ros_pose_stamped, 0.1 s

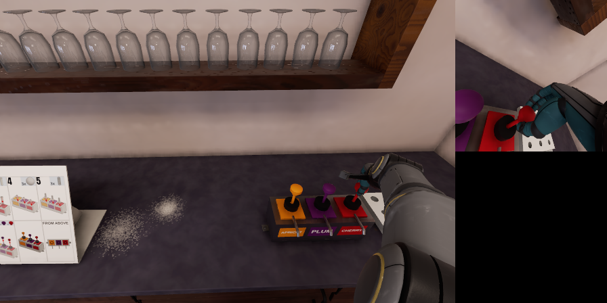R 417 -245 204, 12 -8 -99, 82 -56 14, 29, tips 12 17 104, 18 59 105, 3 59 105. Base. Camera 24 155 661, 78 -3 -63, -4 -100 0
pose: {position: {x: 0.4174, y: -0.2451, z: 0.2038}, orientation: {x: 0.881, y: 0.467, z: 0.033, w: 0.062}}
gripper: {position: 0.0294}
thumb: {thumb_x: 0.0121, thumb_y: 0.0170, thumb_z: 0.1043}
index: {index_x: 0.0175, index_y: 0.0586, index_z: 0.1053}
middle: {middle_x: 0.0029, middle_y: 0.0594, middle_z: 0.1050}
base: {forward: 0.0000, left: 0.0000, turn_left: 0.000}

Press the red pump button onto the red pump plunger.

pose: {position: {x: 0.4175, y: -0.2450, z: 0.2017}, orientation: {x: 0.881, y: 0.467, z: 0.033, w: 0.061}}
gripper: {position: 0.0323}
thumb: {thumb_x: 0.0121, thumb_y: 0.0150, thumb_z: 0.1043}
index: {index_x: 0.0166, index_y: 0.0598, index_z: 0.1052}
middle: {middle_x: 0.0029, middle_y: 0.0608, middle_z: 0.1050}
